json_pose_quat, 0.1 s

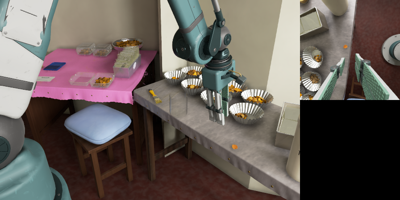R 752 29 871, 16 -2 -99, -98 -10 -16, 39. Camera 44 -505 1412, 51 71 -48, 79 -60 -5
{"arm": {"position": [0.752, 0.029, 0.871], "rotation": [0.047, -0.738, 0.670, -0.064], "gripper": 0.039}}

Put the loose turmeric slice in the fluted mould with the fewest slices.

{"arm": {"position": [0.768, 0.022, 0.852], "rotation": [0.041, -0.687, 0.724, -0.044]}}
